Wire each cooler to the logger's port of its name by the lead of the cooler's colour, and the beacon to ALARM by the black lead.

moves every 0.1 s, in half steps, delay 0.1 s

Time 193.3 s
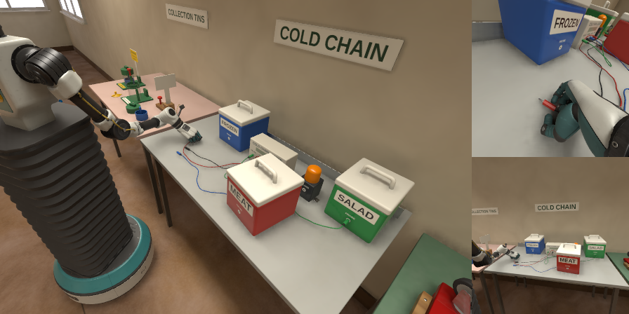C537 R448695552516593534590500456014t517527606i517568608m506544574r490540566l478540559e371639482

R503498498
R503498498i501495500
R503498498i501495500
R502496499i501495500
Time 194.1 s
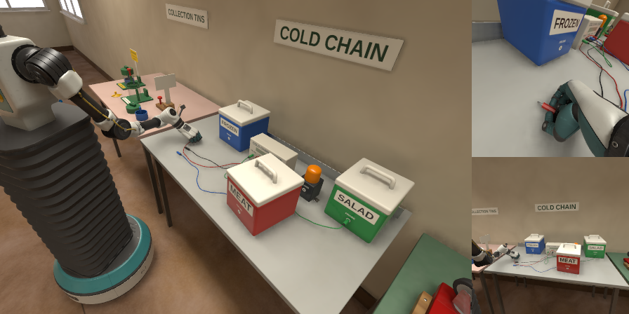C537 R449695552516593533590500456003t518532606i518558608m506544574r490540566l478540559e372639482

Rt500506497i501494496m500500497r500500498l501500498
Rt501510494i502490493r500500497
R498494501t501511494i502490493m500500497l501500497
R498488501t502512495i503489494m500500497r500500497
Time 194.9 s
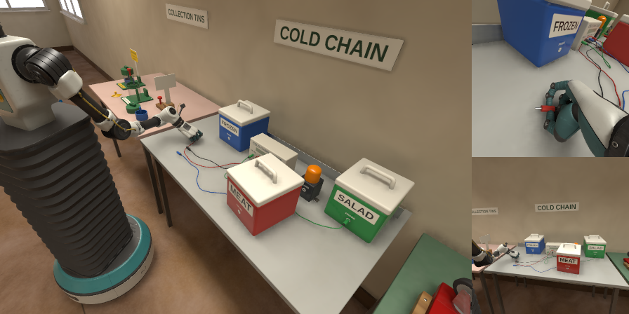C537 R449693552516593533590500456000t516535606i526555607m506544569r490540561l479540555e372639482

R496470498t503504498i495495498m500500497r500501497l500501498
R499478498t503504498i498495497m500500497r500501497l500501498
R499486498l500501498
Rm500501498r500501498
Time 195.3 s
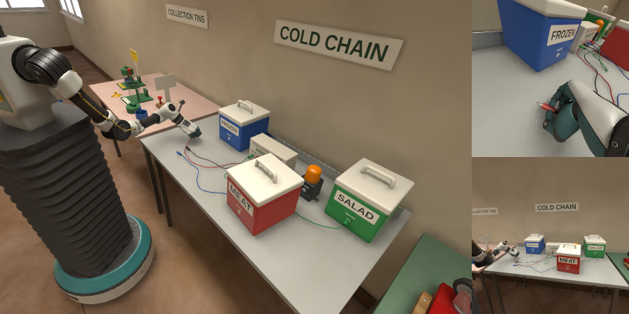C537 R449688552517593533590500456001t518534606i518557608m507544565r490541558l478541553e372639481

R497496500
hold
Ri501494497r500502499
R498490501t500506497
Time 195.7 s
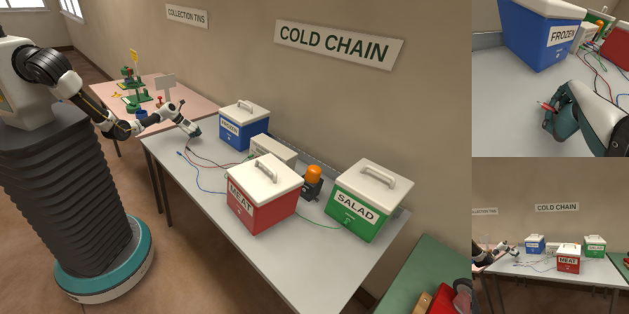C537 R449687552516593533590500456001t519534606i519557608m506545563r490541556l478541551e372639481

R500458503t501508497i502492496
R504422505t501508496
R509394508500502497500t501510496i502490495
R510382510
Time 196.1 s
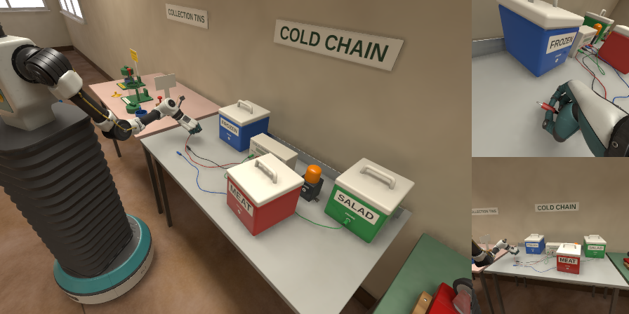C537 R449680553517593533590500456001t518534606i520557608m506545563r490543556l478541551e373639481

R506374508499502498500t501511495i501489494
R501372504t502511494i501488493
R496374498t502512494i501487492
R491378492t503514493i502486491
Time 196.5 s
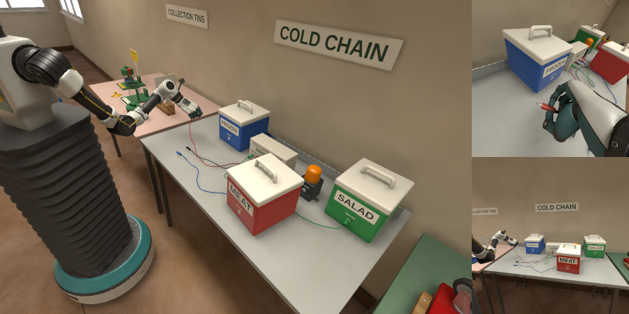C537 R451654554518593533589499455001t518535606i520556608m506545563r490543556l478541551e377635486

R487388487501498502500t503516491i502484489
R486406485500496503500t503518490i503483488
R489444489t503519489i504482488
hold
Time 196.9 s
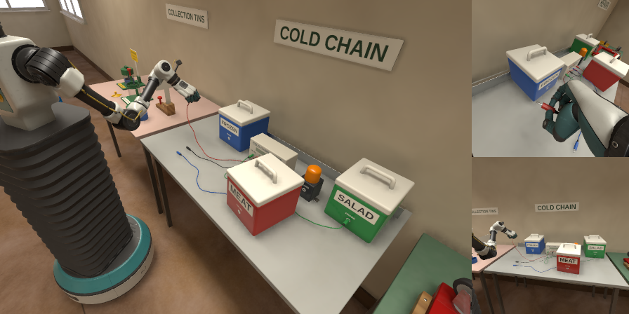C537 R449632552517593533590500456000t518535606i519556608m506545563r490543556l478541551e381631490

hold
hold
R497496500
hold
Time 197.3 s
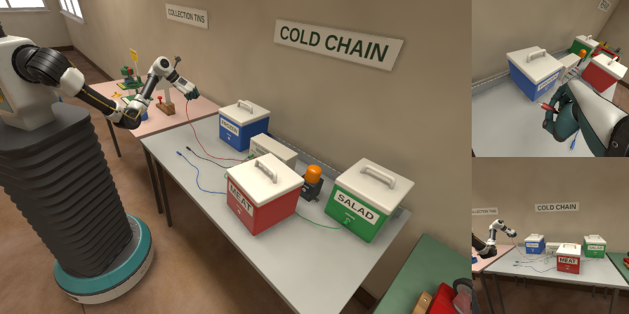C537 R449629552516593533590500456000t518535606i519556608m506545563r490543556l478541551e382630491

hold
hold
hold
B499498497
